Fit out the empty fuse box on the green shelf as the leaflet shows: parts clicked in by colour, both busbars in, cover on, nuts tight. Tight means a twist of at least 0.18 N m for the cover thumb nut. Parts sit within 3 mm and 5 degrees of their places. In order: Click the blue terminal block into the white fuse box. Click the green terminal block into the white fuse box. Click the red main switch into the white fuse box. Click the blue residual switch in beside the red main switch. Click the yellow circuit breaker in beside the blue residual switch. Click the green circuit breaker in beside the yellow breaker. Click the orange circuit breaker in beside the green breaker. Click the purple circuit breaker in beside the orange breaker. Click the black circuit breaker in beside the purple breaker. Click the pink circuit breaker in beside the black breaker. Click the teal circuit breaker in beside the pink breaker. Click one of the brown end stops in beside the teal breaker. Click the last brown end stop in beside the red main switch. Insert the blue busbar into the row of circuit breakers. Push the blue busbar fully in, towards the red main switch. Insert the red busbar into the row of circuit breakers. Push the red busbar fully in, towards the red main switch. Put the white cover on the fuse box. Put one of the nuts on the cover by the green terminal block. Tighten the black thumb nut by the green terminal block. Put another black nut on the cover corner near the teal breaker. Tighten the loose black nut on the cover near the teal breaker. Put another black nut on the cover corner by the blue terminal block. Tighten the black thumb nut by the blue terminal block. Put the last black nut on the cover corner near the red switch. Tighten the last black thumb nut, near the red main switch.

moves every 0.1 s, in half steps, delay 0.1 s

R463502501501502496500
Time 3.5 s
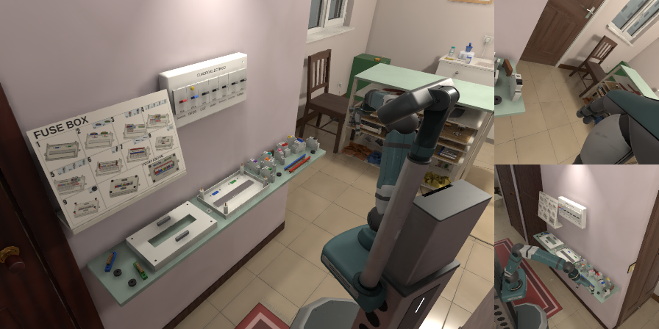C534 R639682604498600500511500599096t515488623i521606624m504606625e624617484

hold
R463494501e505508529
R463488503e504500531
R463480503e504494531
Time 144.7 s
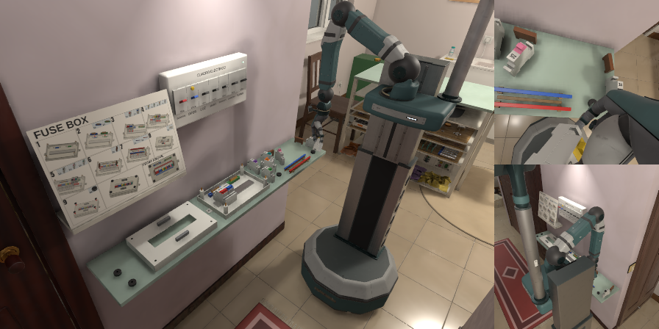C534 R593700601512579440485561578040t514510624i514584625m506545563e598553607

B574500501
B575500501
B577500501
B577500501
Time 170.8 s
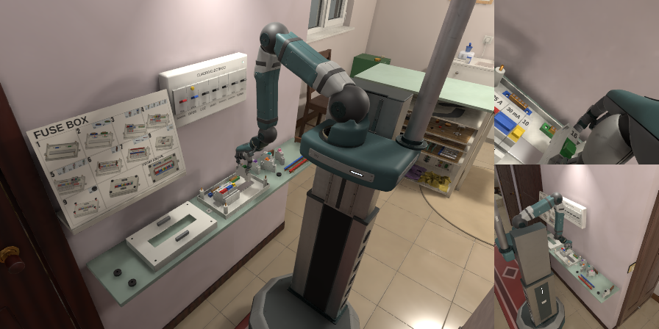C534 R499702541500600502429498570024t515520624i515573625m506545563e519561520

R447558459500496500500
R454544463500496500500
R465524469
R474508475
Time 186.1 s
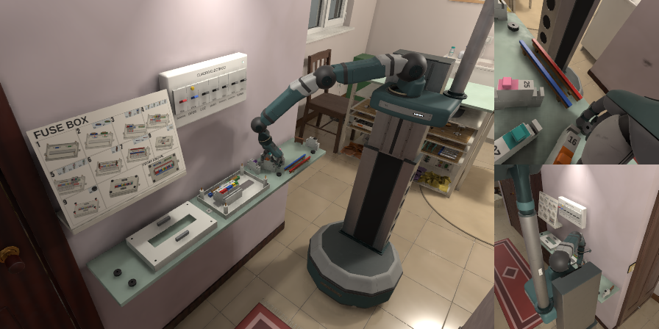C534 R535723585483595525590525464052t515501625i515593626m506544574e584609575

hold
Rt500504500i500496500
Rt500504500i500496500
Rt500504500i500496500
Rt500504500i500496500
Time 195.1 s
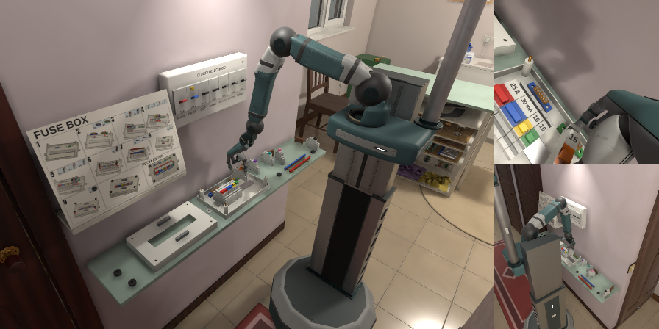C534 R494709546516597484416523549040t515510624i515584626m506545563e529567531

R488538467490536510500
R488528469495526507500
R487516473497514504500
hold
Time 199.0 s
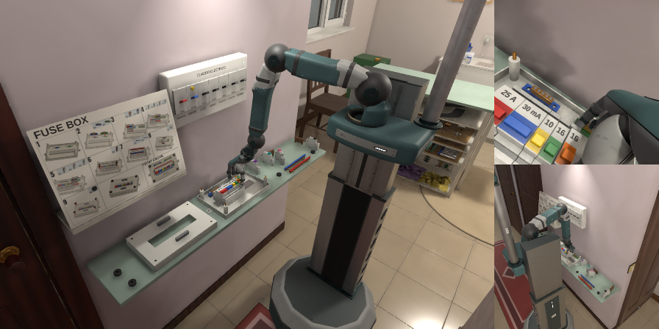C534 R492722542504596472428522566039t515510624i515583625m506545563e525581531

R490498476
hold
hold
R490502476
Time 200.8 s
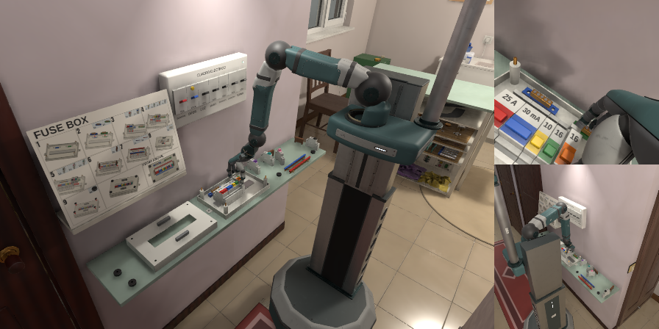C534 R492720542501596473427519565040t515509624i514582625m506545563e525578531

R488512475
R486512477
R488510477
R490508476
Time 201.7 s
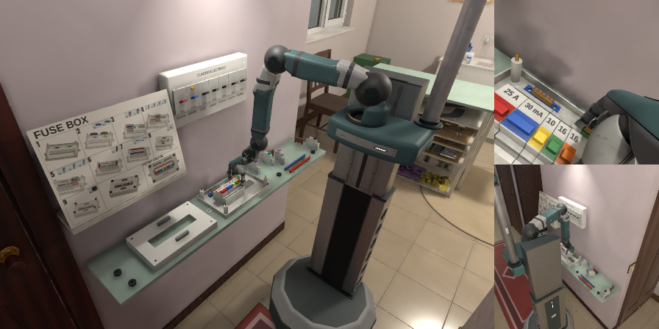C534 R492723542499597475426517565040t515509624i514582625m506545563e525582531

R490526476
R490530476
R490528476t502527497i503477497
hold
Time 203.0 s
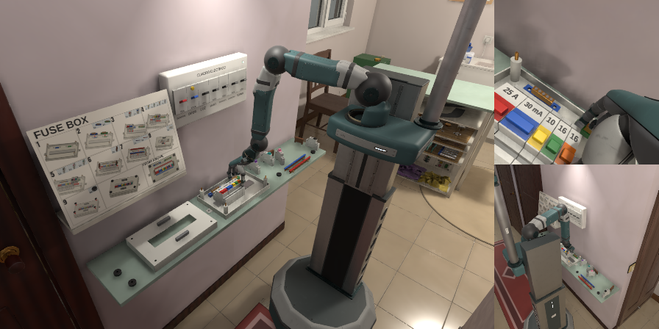C534 R492723542499597475426516565040t516509624i515582625m506545563e525582531

hold
R487500473
hold
hold
R487498473
hold
R487496473
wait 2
R487500473t500519498i501481497
R487502473t500507500i500493500
Rt500499500i500501500
R488498475t500497500i500503500
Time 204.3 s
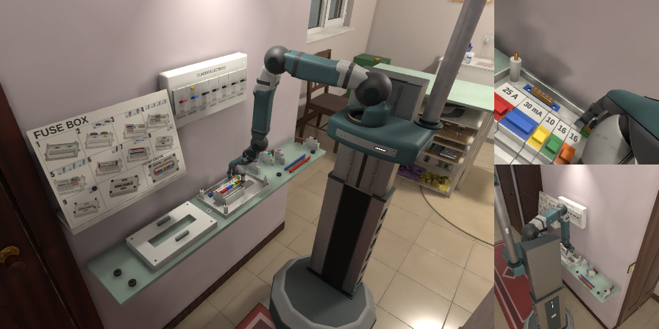C534 R492723542499597475426516565041t516508625i515583626m506545563e525582531

R490478480502502498500t500496500i500505500
R493458484504502499500t500492500i500510500m500499505
R493468484t499493500i500508500m500498507
Rt499497500i500504500m500499507
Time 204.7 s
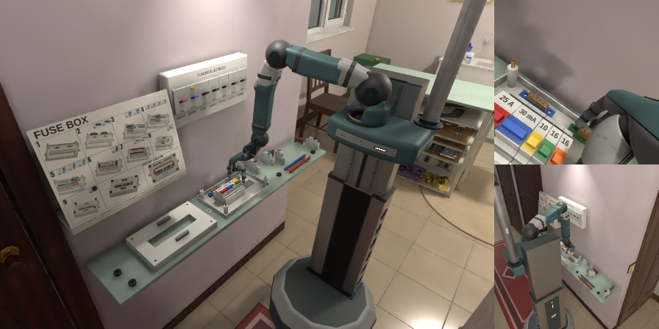C534 R493717543498597476426515565052t516501625i515591626m506544566e526577531

Rt500501500m500500506
R488504475t500502500
R492500480t500504500i500495500m500500503
R504488509508504502500t500511500i500490500
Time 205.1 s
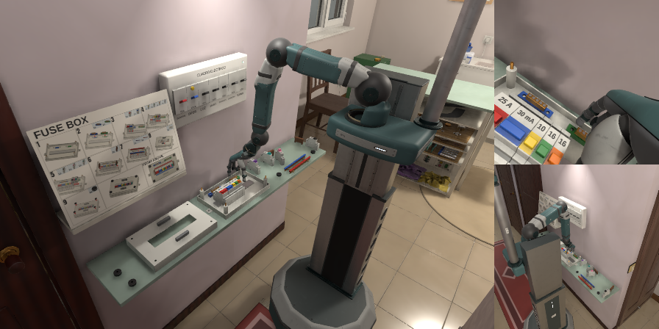C534 R493716544499597475426516565053t515500625i515593626m506543573e526576532

R519478540512506502500t500505500i500495500m500501500
R526474556516506503500i500498500m500501500
R527476560516506503500t500502500i500497500
R527480560516508501500m500500501
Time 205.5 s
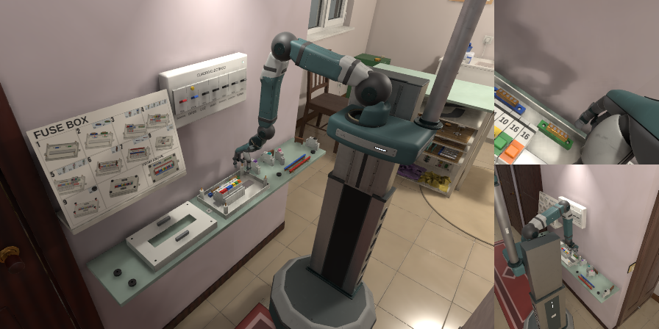C534 R499712557495598483428509568043t515507625i515586626m506544574e531572538

R527486562515508499500
R527490562515508499500
R525492562515508499500t500511499i500489499m500500498
R519496550513508496500t500502500i500500499m500499500
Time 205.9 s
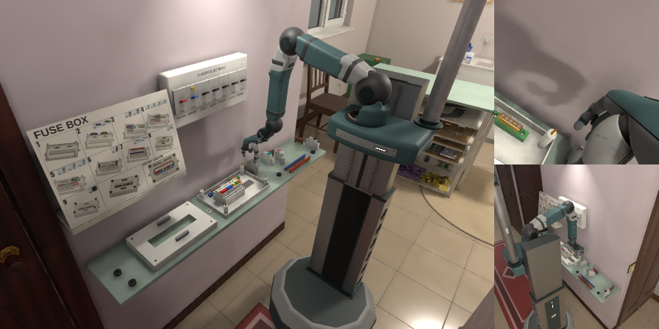C534 R508708575494600492431501573039t515509625i515582626m506544574e539569548

R511498537511506496500i500503500
R499500514m500500501
hold
hold
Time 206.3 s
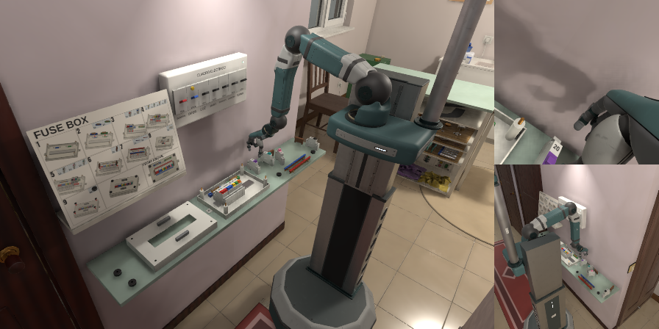C534 R514707584495600498433498574037t515511625i515583626m506543574e544569554

hold
R481526480
R481548482502500498500
R481554480
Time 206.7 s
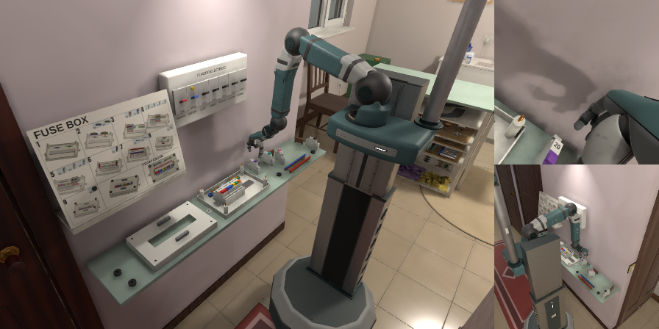C534 R514711585495600498433498574037t515511625i515583626m506544574e544571555

R481548480
R481540480
R481532480
R479518480
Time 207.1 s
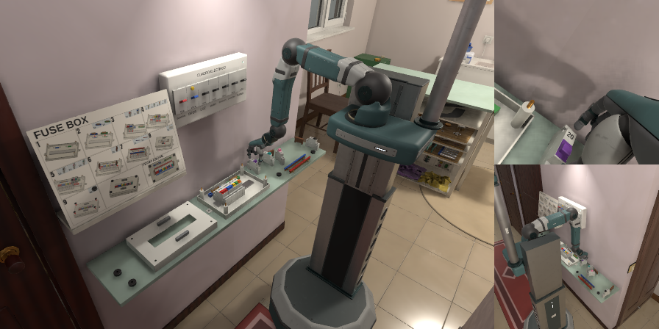C534 R514720585496600498433498574037t515511625i515583626m506544574e543581557

hold
hold
hold
R479500480502500498500t500506500i500495500
hold
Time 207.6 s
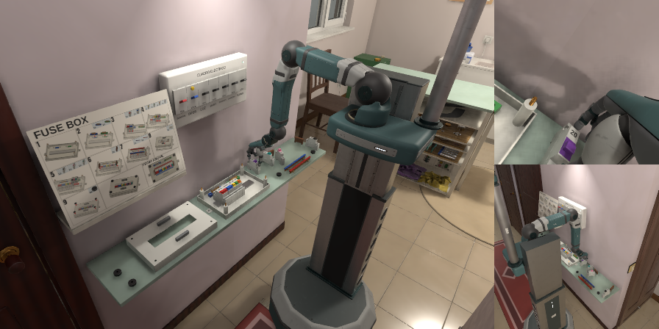C534 R514721585496600498433498574037t515511625i515583626m506544574e543583557

Ri500495500
R479502480t500504500i500495500
Rt500504500i500495500
Rt500504500i500494500
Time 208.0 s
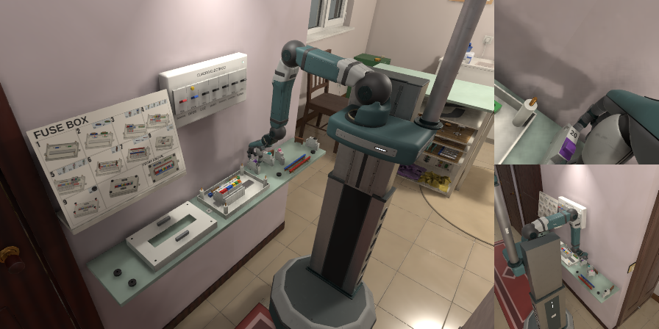C534 R514721585496600499432498574028t515517625i515576626m506544574e543582557

Rt500503499i500496499
R480498478t501512498i501488498m500500497
R480480476t501521495i502480495
R483460472t502523494i503478494m500500497
R495440454502500498500t502524494i503476494m500500497
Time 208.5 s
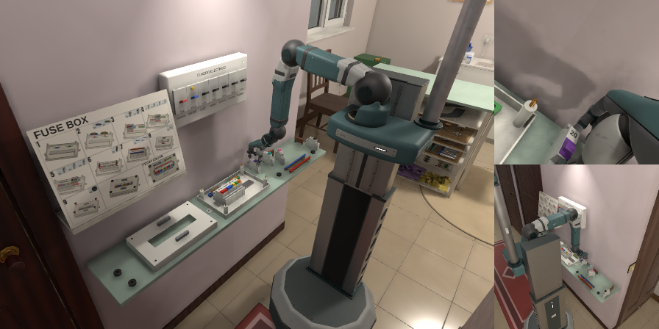C534 R514719585495600499432498573025t515519624i515573625m506544572e543581556

R504426436502498498500m500500497
R511424423502496498500m500500497
R509436422500496498500m500500497
R497462442
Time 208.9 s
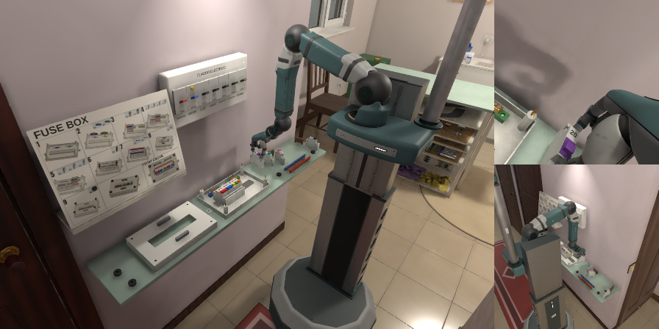C534 R518705577495600499431497572024t515519624i516573626m506544569e544566552

R484488464m500500497
hold
Rm500500497
B501500500
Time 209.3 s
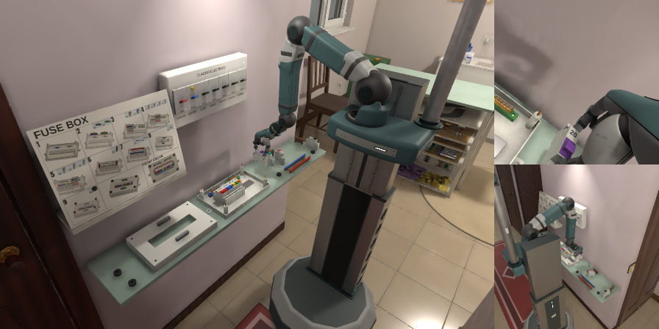C534 R521699573495600499430498571024t515519624i516573626m506544565e545560550

B510500500
Rm500501499 B525500500
B539500501
B546500501
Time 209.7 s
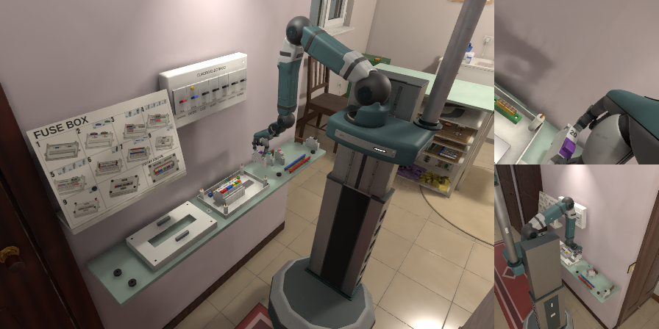C534 R518699570495600498430498571024t515519624i516573626m506544563e542560547

B545500501
B536500500
B520500500
hold
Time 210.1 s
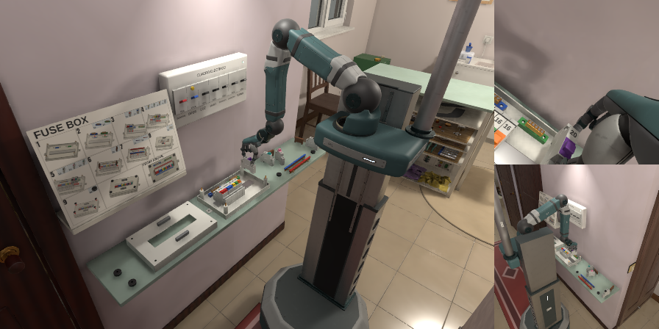C534 R505700555496600499429498571025t515519624i516573626m506545563e530561533

hold
hold
hold
R467522459500500500500
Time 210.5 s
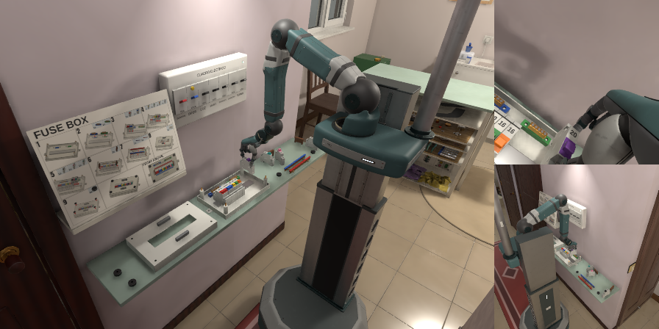C534 R505700555495600498430498571025t515519624i516573626m506545563e529561532

R461544448500498502500
R458552443500496502500
R458550443500496502500
R461542448500498502500
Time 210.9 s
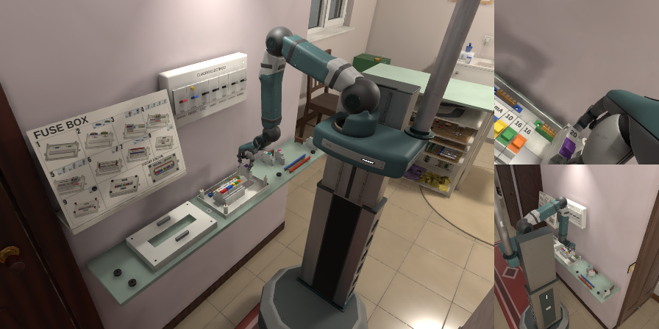C534 R501707550494600497428498569025t515519624i516573626m506545563e524568531

R466534453500498500500
R473518462
hold
hold
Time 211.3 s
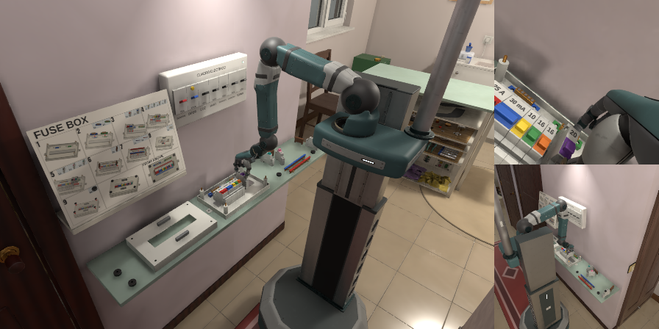C534 R498713545493600496426498567025t515519624i516573626m506545563e520575529

hold
R481510474502502500500
R481518472
R481518470500502500500
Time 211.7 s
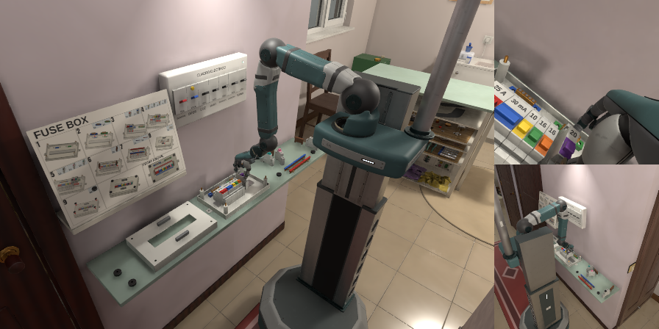C534 R498714545492600496426497567025t515519624i516573626m506545563e520575529

R479514472
R479514473
R481514474
R483514474
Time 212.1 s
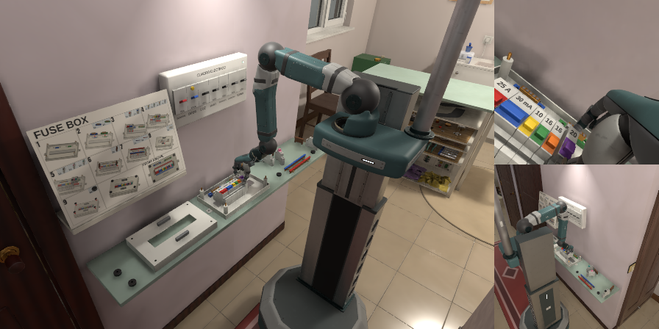C534 R497717544492600495426497568025t515519624i516573626m506545563e519579529

R483514474
R482516476
R482518476
R482518476
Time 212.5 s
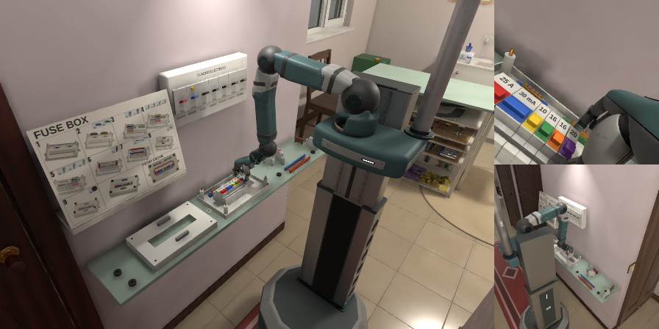C534 R497720544492600495426497568025t515519624i516573626m506545563e519581529

R482522476
hold
hold
R484514477
R485508475
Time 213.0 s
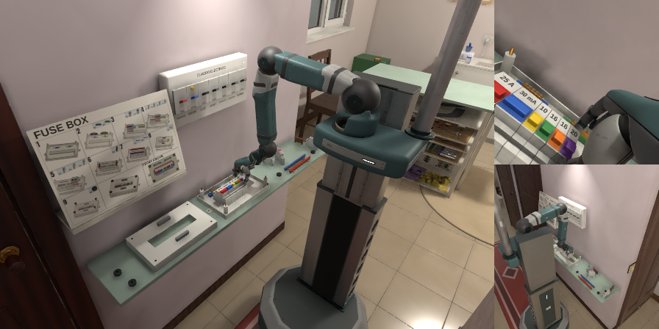C534 R497720544491600495426497568025t516519624i516573625m506545563e518582529

R482504476
R482502476
R484500477
R485498475
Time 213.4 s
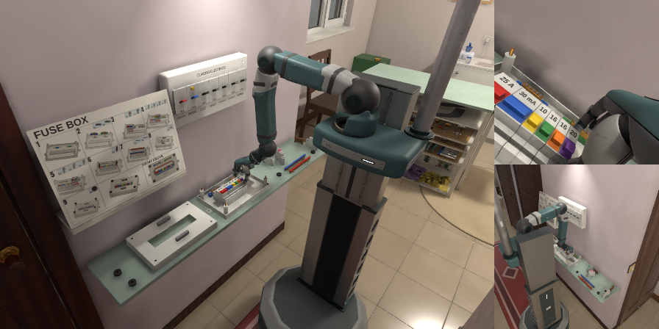C534 R497720544492600495426497568025t516519624i516573626m506545563e519582529

hold
R482496476
hold
R482496476
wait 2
R482498476t501512498i501488498
R482502476t500501500i500501500
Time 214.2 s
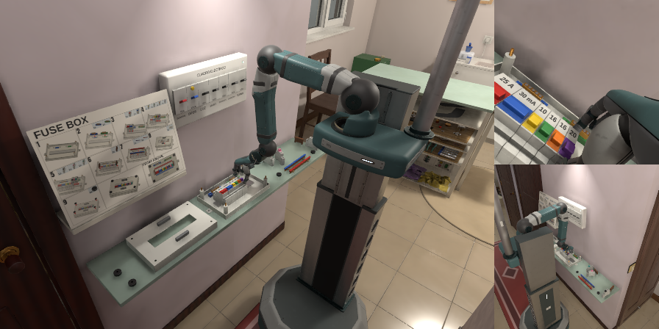C534 R497720544492600495426497568025t516519624i516573626m506545563e519581529

Rt500498500i500502500
R484498477t500496500i500504500
R492480480t500491500i500509500m500499503
R501462486505502497500m500499507
